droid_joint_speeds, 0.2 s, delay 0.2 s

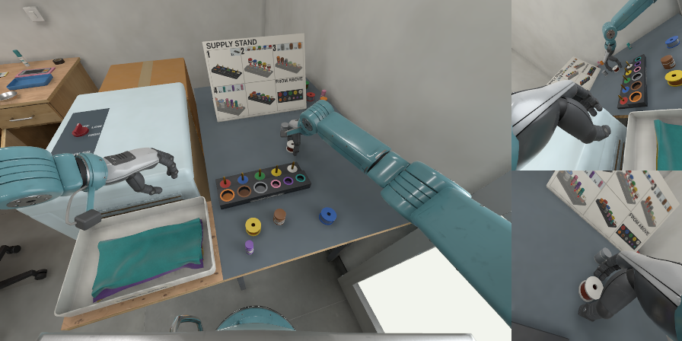R joints 67 14 -58 56 33 -59 33, 680 -139 21, 0 0 -100, 100 8 0, 64, tips 15 7 124, 21 86 125, 4 87 125. L joints 83 82 -89 139 48 -38 40, 418 218 147, 20 -14 -97, -80 55 -25, 32, tips 15 -23 124, 21 -70 125, 4 -70 125. Torso joints 307. Base. Head 0 50. Camera 145 0 518, 64 0 -77, 0 -100 0

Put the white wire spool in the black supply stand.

[0.00, 0.00, 0.00, 0.00, 0.00, 0.00, 0.00, 0.48, 0.000, 0.007, 0.000, 0.000, -0.012, 0.000, 0.000, -0.011, 0.000, 0.00, 0.00, 0.00, 0.00, 0.00, 0.00, 0.00, 0.67, 0.000, 0.000, 0.000, 0.000, 0.000, 0.000, 0.000, 0.000, 0.000, 0.000, 0.000, 0.000, 0.00, 0.00, 0.00]
